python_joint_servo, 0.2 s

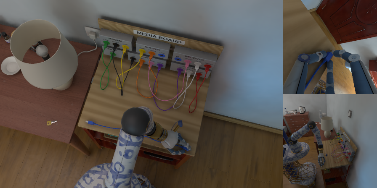R joints 11 49 -5 125 94 -48 53, 354 -282 800, -17 -76 -63, -92 -11 38, 23, tips 0 -19 146, 17 10 147, -17 10 146. Torso joints 523. Base. Camera 92 -105 2248, 33 4 -94, 12 -99 0
arm.servo_j([0.188, 0.859, -0.084, 2.182, 1.635, -0.831, 0.928])
arm.gripper.move(0.023)
arm.move_thumb(0.000, -0.019, 0.146)
arm.move_index(0.017, 0.010, 0.147)
arm.move_middle(-0.017, 0.010, 0.146)
torso.move(0.523)
base.move(0.000, 0.000, 0.000)

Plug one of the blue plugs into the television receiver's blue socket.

arm.servo_j([0.188, 0.861, -0.083, 2.181, 1.635, -0.830, 0.927])
arm.gripper.move(0.015)
arm.move_thumb(0.000, -0.015, 0.146)
arm.move_index(0.013, 0.008, 0.147)
arm.move_middle(-0.014, 0.008, 0.146)
